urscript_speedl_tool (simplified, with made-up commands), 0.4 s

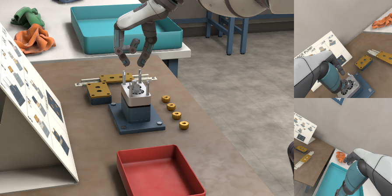R 58 141 1794, 0 100 0, -99 0 -13, 119, tips 21 -14 152, 30 130 154, 6 130 155. L -31 426 1211, -3 100 1, 100 3 4, 7, tips 22 -38 152, 24 -76 154, 8 -55 92. Camera 585, 0 40 92, 100 -1 0

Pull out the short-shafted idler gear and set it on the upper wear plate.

right: speedl(in_tool([0.000, 0.000, 0.000, 0.00, 0.00, 0.00]), a=5)
right: rq_move(0)
right: set_thumb([0.000, 0.000, 0.000])
right: set_index([0.000, 0.000, 0.000])
right: set_middle([0.000, 0.000, 0.000])
left: speedl(in_tool([-0.018, 0.004, 0.022, 0.00, -0.02, -0.43]), a=5)
left: rq_move(230)
left: set_thumb([0.000, 0.011, 0.005])
left: set_index([0.000, -0.017, 0.005])
left: set_middle([0.000, 0.001, 0.000])
